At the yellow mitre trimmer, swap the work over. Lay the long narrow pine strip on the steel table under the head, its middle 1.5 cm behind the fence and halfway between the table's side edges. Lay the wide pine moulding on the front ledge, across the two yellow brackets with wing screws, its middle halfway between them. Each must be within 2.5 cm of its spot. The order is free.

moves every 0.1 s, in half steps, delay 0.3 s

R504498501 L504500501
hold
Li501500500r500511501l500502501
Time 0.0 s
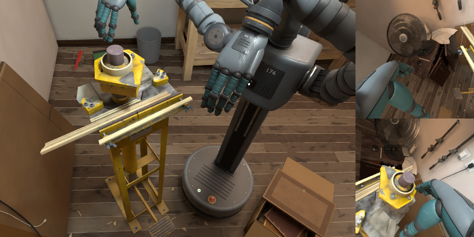C552 R466611410500600500442500419096t515488623i521606624m504606625r487607622l472604602e501603478 L529601344500600500558500581096t515512623i521394624m504394625r487393622l472396602e604575340

Li502500500m501500500r500542494l502524507
Lm502500500r502564467l506554496
Li502500500r503553448l507562468
Lr502525452l504540454
Ll502514464
hold
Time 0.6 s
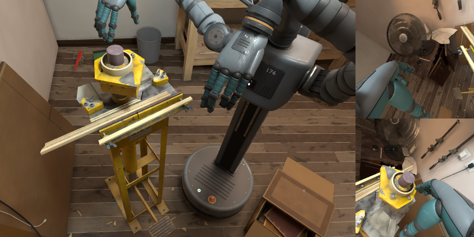C552 R466611410500600500442500419096t515488623i521606624m504606625r487607622l472604602e501603478 L529601344500600500558500581096t515512623i523395624m505394625r488448605l476435606e604575340

Lr500500498l501500497
Rm500498500 Lr500500499l501500498
Ri498500500m500481499r500489501l500498501 Ll501500498
Ri496500500m500456485r500458494l502476507
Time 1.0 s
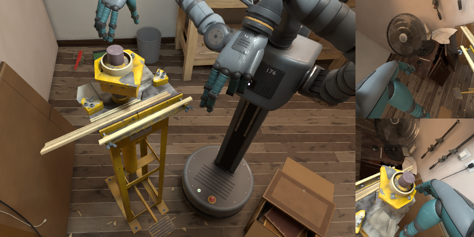C552 R466611410500600500442500419096t515488623i521606624m504606625r487607622l472604602e501603478 L529601344500600500558500581096t515512623i524395624m506394625r490460567l479462563e604575340

Ri495500500m502444462r502436467l506446496 Ll500500498
Ri496500500m502457456r503447447l507438468
Rm502480467r502475452l504460454
Ll500499499
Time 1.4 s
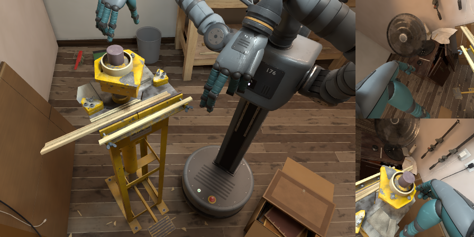C552 R466611410500600500442500419081t515488623i518606624m504563611r488565615l474579609e501603478 L529601344500600500558500581096t515512623i524395624m506394625r490460566l479462562e604575340

Rm500498493l501500485
Ri500497501m500500495r500500497l501500494 Li500502501
R506500501500504500500t500506501i500489501l501500496 L506502501504498501500t500494501i500509501m500506500
R512502502500508500500t500511501i500484501 L508508502508496502500t500489501i500514501m500512500
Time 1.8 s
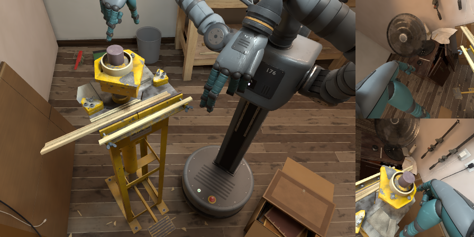C552 R466611410500600500442500419071t515488623i515605624m506543578r490540567l478539564e501603478 L529601344500600500558500581096t515512623i524395624m506394625r490460566l478461560e604575340

R519504506498516500500t500512501i500486500 L509516504514492501500t500489501i500512500m500512500
R527504509496526497500t500513500i500488500 L513524505522486502500t500488500i500510499m500512500
R533506511497532495500t500513500i500487500 L515530507528484502500t500487500i500511500m500512500
R537508510499534496500t500513500i500487500 L517532506530482502500t500487500i500512500m500512500
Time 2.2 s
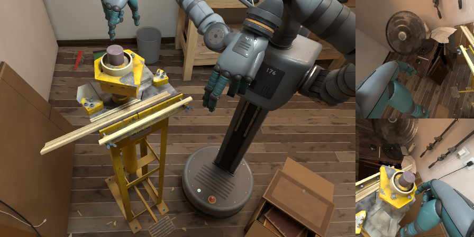C552 R468612410501600499436500423054t515498624i516590625m506543574r490540566l479539560e502603479 L530603344499600506555495583082t515503624i524408626m506404625r490460566l478461560e604576338

R537508510499534496500t500513500i500488500 L517534506532482502500t500487500i500513500m500512500
R536506511497536495500t500511500i500495500 L517534507532482502500t500488500i500512500m500512500
R537508510496536497500t500510500i500496500 L517536507532482502500t500490500i500505500m500512500
R535510507498536498500t500503499i500494499 L517536507532482502500t500491500i500505500m500505500
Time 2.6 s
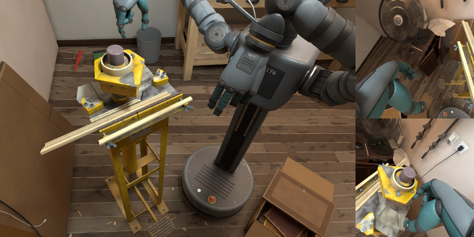C552 R475614412503600497419501441032t515513624i516575625m506543574r490540566l479539560e508602482 L533610346495596528544476587053t515488624i524421625m506418625r490460566l478461560e607580332

R536512501499536496500t501516497i502479495m500500498r500501498l500500498 L517536507532482502500t500498500i500503500m500505500
R538514491497534495500t500502500i499500500m500500501r500500501l501500500 L517536507532482502500t500497500
R538518485497534495500t501511499i501493499m500500499r500500499l500500499 L517536507530482502500t500497499m500503499r500500499e527526477
R538518483497536495500t499494502i498511503m500500501r500500501l500500501 L518536510530482502500t501488498i499506499m500506498r500500497l501500498
